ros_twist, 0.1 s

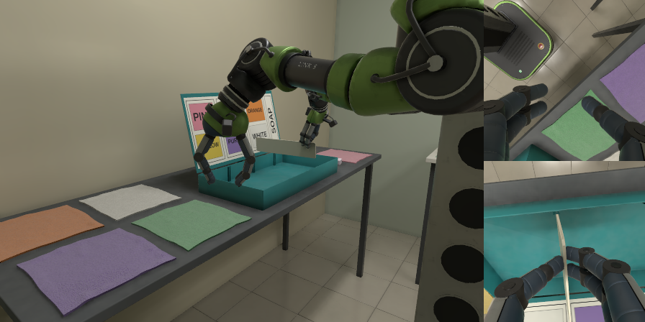R 447 -437 169, 32 2 -95, 0 100 2, 0, tips 0 -7 144, 12 7 146, -12 7 146. L 296 216 210, 3 0 -100, 79 61 2, 40, tips 0 29 146, 12 -28 146, -12 -28 146. Base. Camera -133 701 399, 60 -76 -23, -78 -62 0

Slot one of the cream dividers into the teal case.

right_twist: {linear: {x: 0.026, y: -0.014, z: -0.047}, angular: {x: 0.27, y: -0.07, z: 0.01}}
right_gripper: {position: 0.000}
right_thumb: {thumb_x: 0.000, thumb_y: 0.000, thumb_z: 0.000}
right_index: {index_x: 0.000, index_y: 0.000, index_z: 0.000}
right_middle: {middle_x: 0.000, middle_y: 0.000, middle_z: 0.000}
left_twist: {linear: {x: 0.000, y: -0.003, z: 0.001}, angular: {x: 0.00, y: 0.00, z: 0.00}}
left_gripper: {position: 0.040}
left_thumb: {thumb_x: 0.000, thumb_y: 0.000, thumb_z: 0.000}
left_index: {index_x: 0.000, index_y: 0.000, index_z: 0.000}
left_middle: {middle_x: 0.000, middle_y: 0.000, middle_z: 0.000}
cmd_vel: {linear: {x: 0.000, y: 0.000}, angular: {z: 0.00}}
